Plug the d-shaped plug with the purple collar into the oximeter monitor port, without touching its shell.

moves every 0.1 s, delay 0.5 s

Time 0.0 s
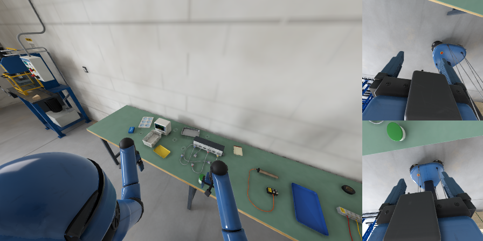C538 R547695322500600500590500456094e553657245 L426695359500600500590500456094e450659287

hold
B501501500
B503505501
B507510502
B511515503
B514519504
B517524505
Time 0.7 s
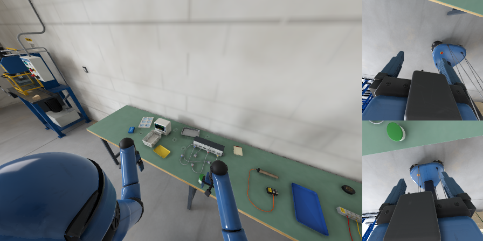C538 R547695322500600500590500456094e553657245 L426695360500600500590500456094e450659287

B520529506
B522532507
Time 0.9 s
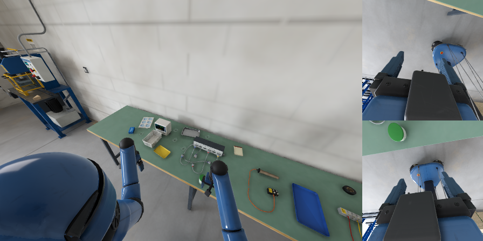C538 R547695322500600500590500456094e552657246 L426694360500600500590500456094e449659288

B525536508
B528540508
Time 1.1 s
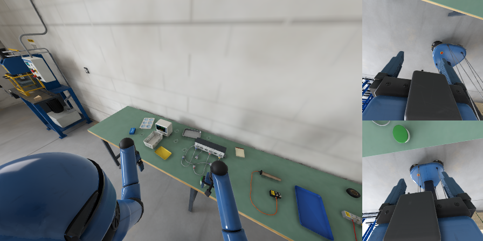C538 R547695322500600500590500456094e553657246 L426695360500600500590500456094e449659287

B530543509
B531545510
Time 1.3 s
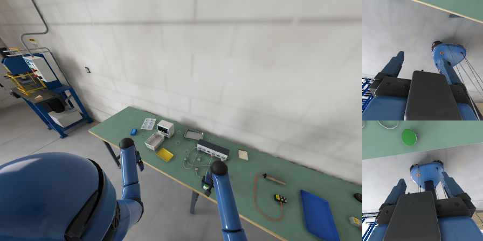C538 R547695322500600500590500456094e553657245 L426695360500600500590500456094e449659287

B533548510
B535550510
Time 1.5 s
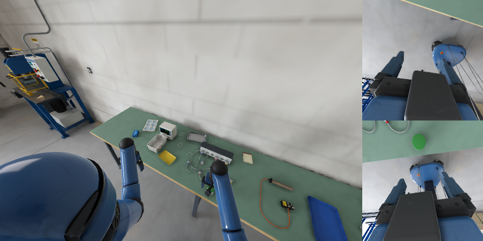C538 R547695322500600500590500456094e554657243 L426695360500600500590500456094e451659285

B536552511
B537553512
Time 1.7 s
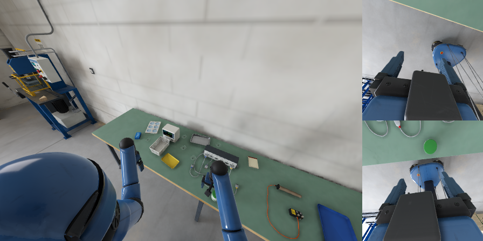C538 R547695322500600500590500456094e553657245 L426695360500600500590500456094e449659287

B537554511
B537553511
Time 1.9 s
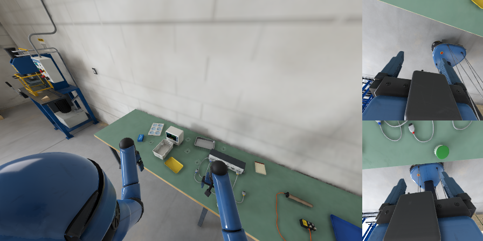C538 R547695322500600500590500456094e553657245 L426695360500600500590500456094e450659287

B538554512
B537553511
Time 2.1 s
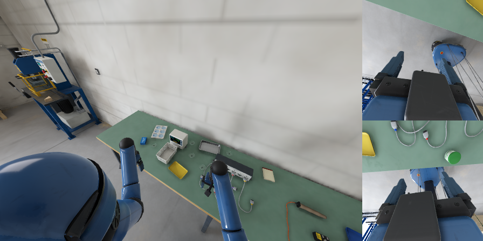C538 R547695322500600500590500456094e553657245 L426695360500600500590500456094e450659287

B536552511
B535550511
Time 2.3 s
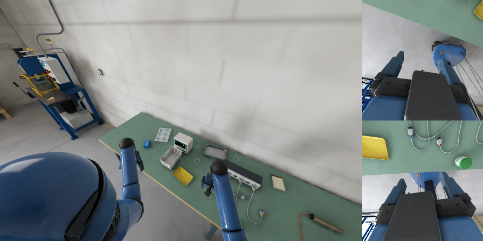C538 R547695322500600500590500456094e553657245 L426695359500600500590500456094e450659287

L500499499 B534548510
B532546509
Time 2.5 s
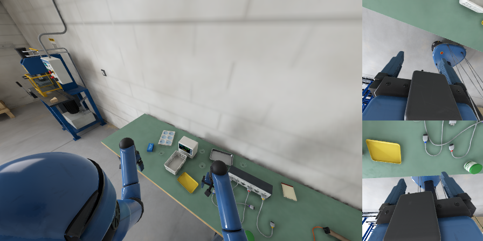C538 R547695321500600500590500456094e553657245 L426695359500600500590500456094e450659287

B530543509
B528540509
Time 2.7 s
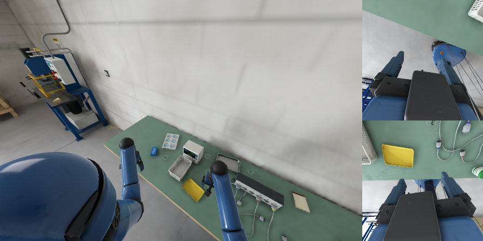C539 R547695321500600500590500456094e553657244 L426695359500600500590500456094e450659286

B525537508
B523533507
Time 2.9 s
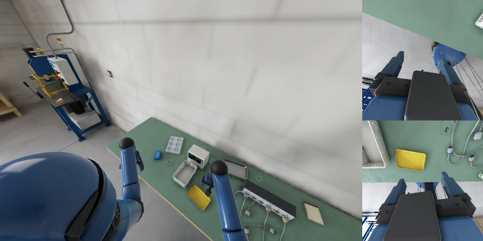C539 R547695321500600500590500456094e553657244 L426695359500600500590500456094e450659286

B521529506
B517524505
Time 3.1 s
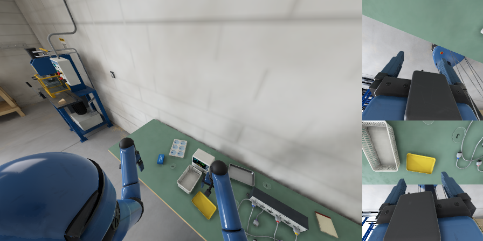C539 R547695321500600500590500456094e553657244 L426695359500600500590500456094e450659286

B514520504
B511515504
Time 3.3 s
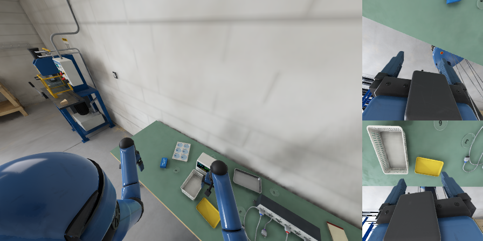C539 R547695321500600500590500456094e553657244 L426695359500600500590500456094e450659286

B508511503
B504506501
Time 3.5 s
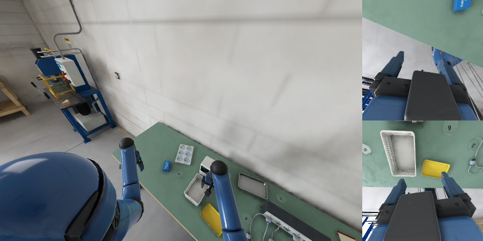C539 R547695321500600500590500456094e554657244 L426695359500600500590500456094e450659286

hold
R501499498
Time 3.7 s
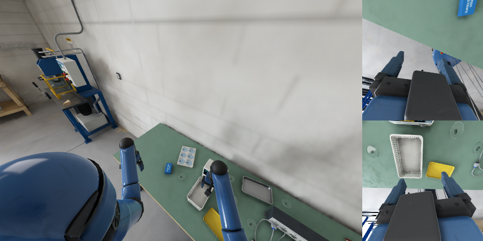C539 R547695321500600500590500456094e554657244 L426695359500600500590500456094e450659286

hold
hold
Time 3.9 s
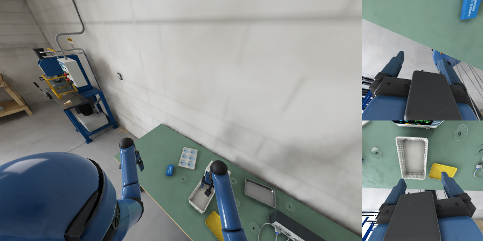C539 R547695321500600500590500456094e554657244 L426695359500600500590500456094e450659286

hold
hold
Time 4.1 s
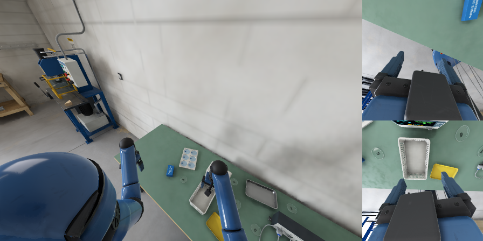C539 R547695321500600500590500456094e554657244 L426695359500600500590500456094e450659286

R501509500500502500460
R503520498500505500460
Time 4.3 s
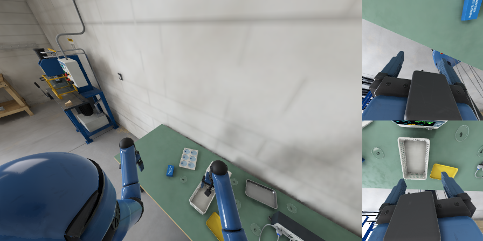C538 R547695322500600500590500456094e553657245 L426695360500600500590500456094e450659287

R505532496500507500460
R507540495500509500500
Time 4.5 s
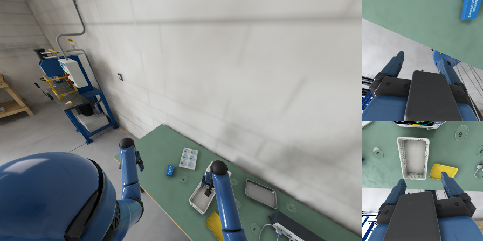C538 R547695322500600500590500456094e553657245 L426695360500600500590500456094e450659287

R508544495500510500500
R507542497501509500460
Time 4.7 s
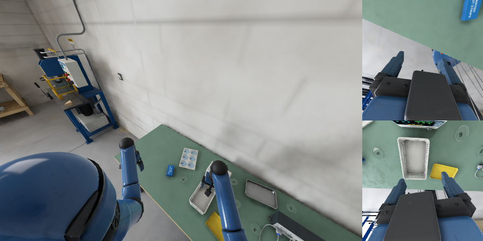C539 R547696321500600500589500455094e554657244 L426695359500600500590500456094e450659286

R505534497501507500466
R503524497501506500500
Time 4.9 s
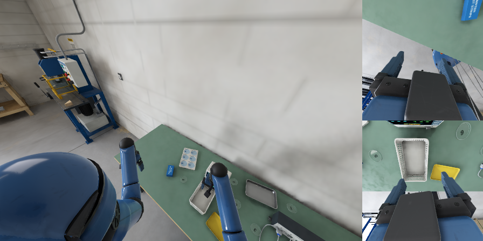C538 R548703321500600500587500451093e554658243 L426695360500600500590500456094e450659287

R502512498
R501503499
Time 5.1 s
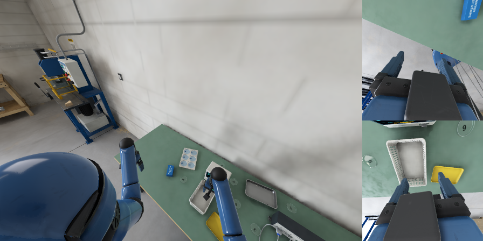C538 R550713320500600499583499444064e554659241 L426695360500600500590500456094e450659287

R500500500500500500500
hold
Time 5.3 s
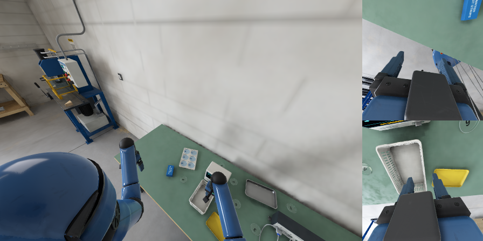C538 R551721319500600500579500439035e555659240 L426695360500600500590500456094e450659287

hold
R500505500500500500494
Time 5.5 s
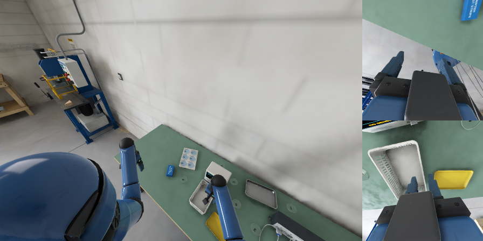C538 R552725319500600500578500437030e555659239 L426695359500600500590500456094e450659287

R501512500
R501514500
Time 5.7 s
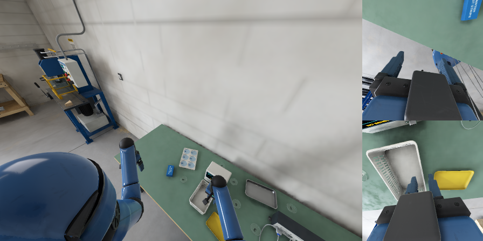C538 R552725319500600500578500437030e555659239 L426695360500600500590500456094e450659287

R500513500
R500510500
R500507500
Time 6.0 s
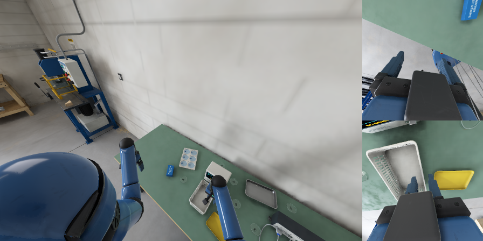C538 R552725319500600500578500437030e555659239 L426695360500600500590500456094e450659287

hold
hold
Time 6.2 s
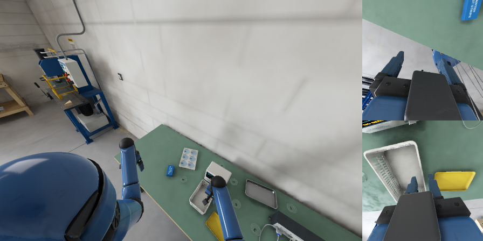C538 R552728319500600500578500437030e555659240 L426695360500600500590500456094e450659287

R500500499500500500476
R500500499
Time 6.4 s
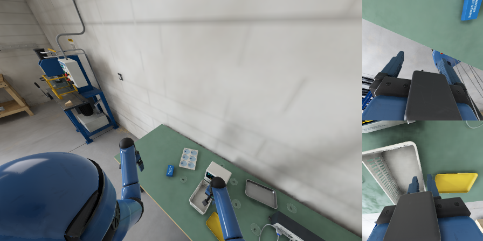C538 R552731319500600500578500437024e555659240 L426695360500600500590500456094e450659287

hold
hold
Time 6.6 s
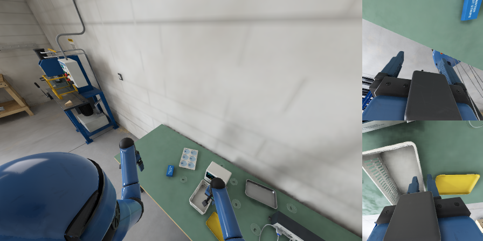C538 R552732319500600500578500437024e555659240 L426695360500600500590500456094e450659287

hold
hold
hold
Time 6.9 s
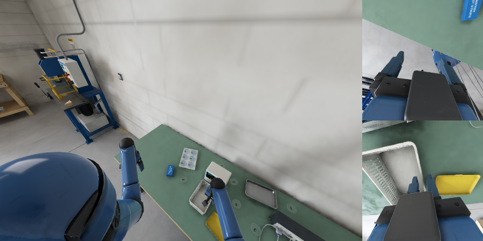C538 R552732319500600500578500437024e555659240 L426695360500600500590500456094e450659287

hold
R498501501
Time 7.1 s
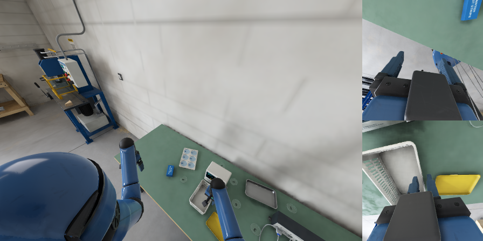C538 R552732319500600500578500437009e555659240 L426695360500600500590500456094e450659287

R495500503
R492500506499499498500
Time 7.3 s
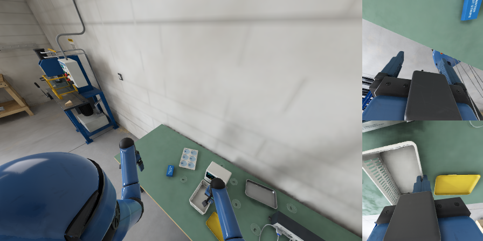C538 R552732319499600500578500437003e555659240 L426695360500600500590500456094e450659287

R489501508
R487502510
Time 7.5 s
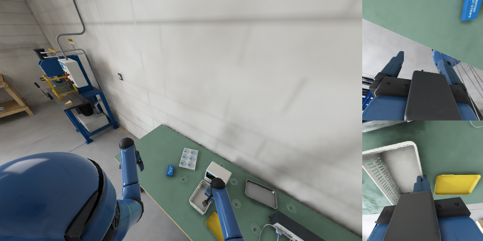C538 R552732319499600500578501437003e555659240 L426695360500600500590500456094e450659287

R488502509
R490502507
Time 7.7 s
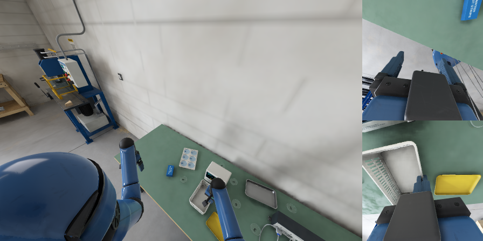C538 R551732320499600501578501437003e555659241 L426695360500600500590500456094e450659287

R494503504
R497503502
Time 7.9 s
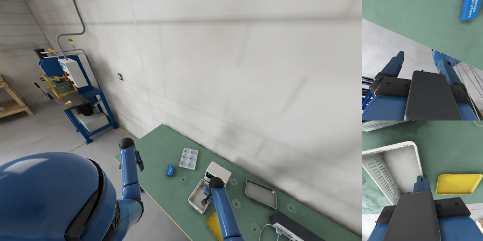C538 R549732321500600500578501438002e554658244 L426695360500600500590500456094e450659287

hold
hold
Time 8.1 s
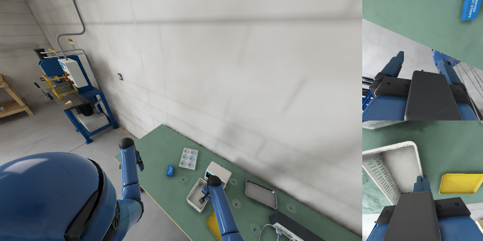C538 R546732323500600500578500438003e553657246 L426695360500600500590500456094e450659287

R500501499499499498500
hold
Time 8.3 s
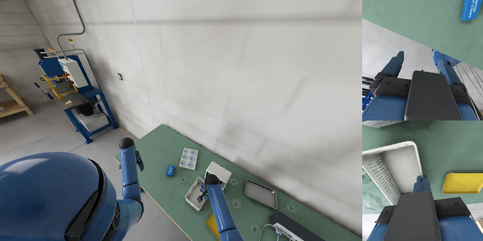C538 R544732325500600500578500438003e552656247 L426695360500600500590500456094e450659287

hold
R500500500500500500500
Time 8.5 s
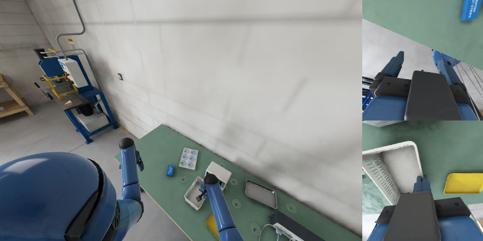C538 R544732325499600500578501438003e552656248 L426695360500600500590500456094e450659287

hold
hold
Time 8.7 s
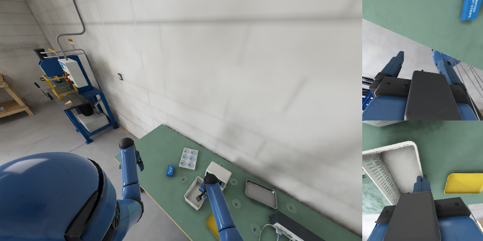C538 R544732325500600500578501438003e552656248 L426695360500600500590500456094e450659287

hold
R500500500500500500500
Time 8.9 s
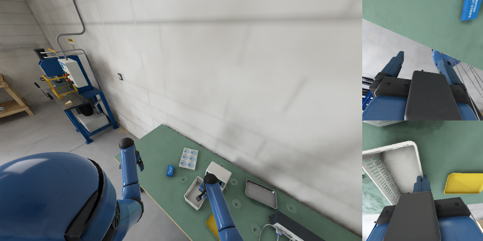C538 R544732325500600500579500438003e552656248 L426695360500600500590500456094e450659287

hold
hold
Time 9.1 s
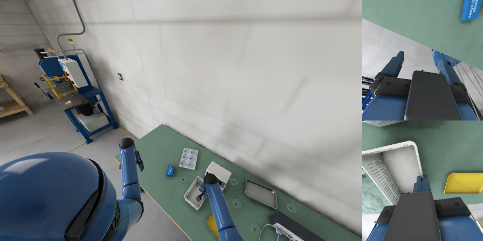C538 R543732326499600501579501438003e552656247 L426695360500600500590500456094e450659287

hold
R500501500499500499524
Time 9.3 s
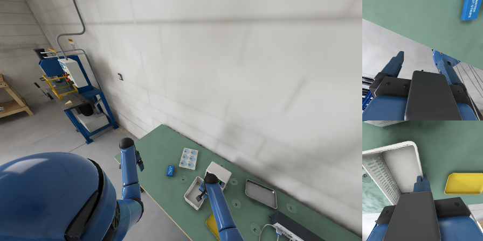C538 R543732326499600501579501438002e552656247 L426695360500600500590500456094e450659287

hold
hold
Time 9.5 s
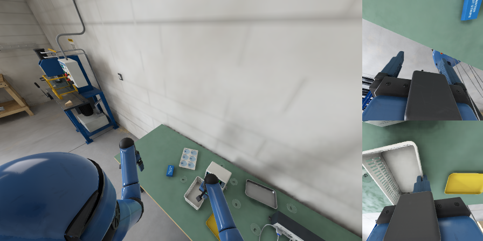C538 R543732326498600501579502438002e552656247 L426695360500600500590500456094e450659287

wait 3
R500499500500500500510
R501494499499500499500
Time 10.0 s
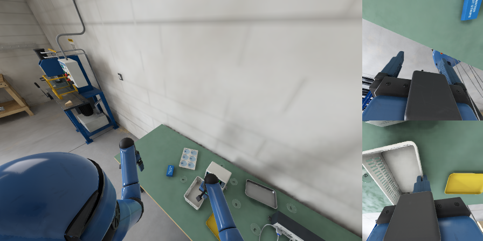C538 R543732326498600501579502438002e552656247 L426695360500600500590500456094e450659287

R502486497499500498500
R506475494499500499500
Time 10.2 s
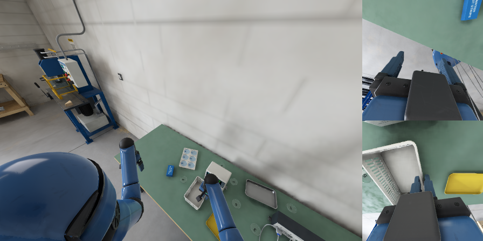C538 R543732326499600501579502438026e552656247 L426695360500600500590500456094e450659287

R514467489498500500500
R525469483497500502500
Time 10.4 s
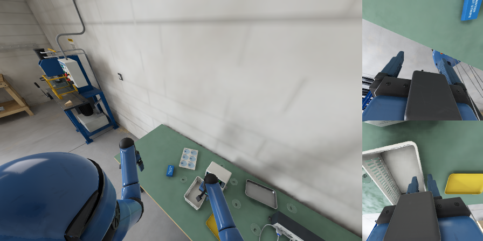C538 R543732326499600501579502438037e552656247 L426695359500600500590500456094e450659287

R536480476496500503500
R542489472496500503500
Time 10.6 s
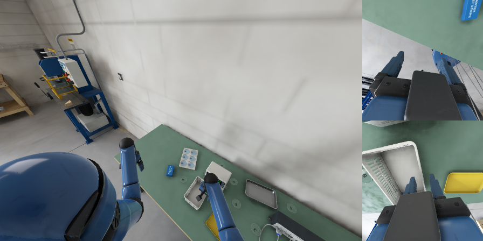C538 R544729325500600500579500438036e552656247 L426695360500600500590500456094e450659287

R544494471495501503500
R544497471495501503500
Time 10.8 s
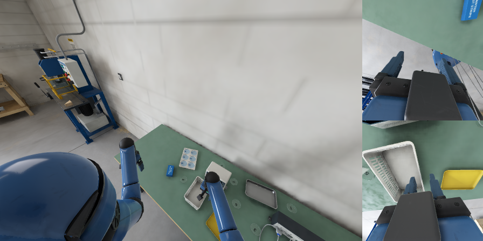C538 R547722323500600499579499438036e553658244 L426695360500600500590500456094e450659287

R543498471495500503500
R543499470495500503500
